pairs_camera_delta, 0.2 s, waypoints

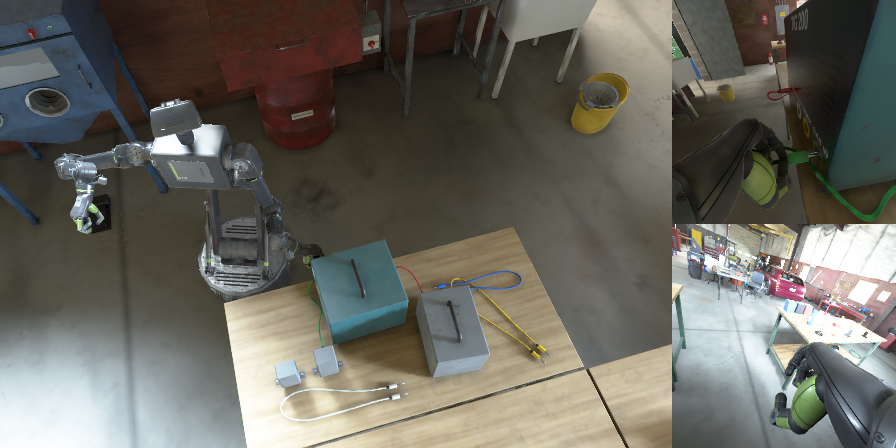R -926 18 2027, 26 77 59, -43 63 -64, 16, tips 17 25 106, 17 68 107, 6 44 74, -10 40 66, -22 39 59. L -66 184 2209, 35 80 48, -89 45 -8, 0, tips 15 -37 105, 19 -54 109, 7 -45 62, -10 -43 55, -22 -42 51. Base. Camera 2040, -6 -50 -86

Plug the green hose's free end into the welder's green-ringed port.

R: position x=+0 y=+2 z=+0 rotation rx=+0.1 ry=+0.0 rz=+0.0 grip=+1 thumb thumb_x=+0 thumb_y=+0 thumb_z=+1 index index_x=+0 index_y=+1 index_z=+0 middle middle_x=+0 middle_y=+0 middle_z=+1 ring ring_x=+0 ring_y=+0 ring_z=+0 little little_x=+0 little_y=+0 little_z=+0 | L: position x=+0 y=+5 z=-4 rotation rx=-1.2 ry=+0.6 rz=+0.9 thumb thumb_x=+4 thumb_y=-17 thumb_z=-10 index index_x=+4 index_y=+18 index_z=-14 middle middle_x=+0 middle_y=+0 middle_z=+0 ring ring_x=+0 ring_y=+0 ring_z=+0 little little_x=+1 little_y=+0 little_z=+0 | base forward=+0 left=+0 turn_left=+0.0
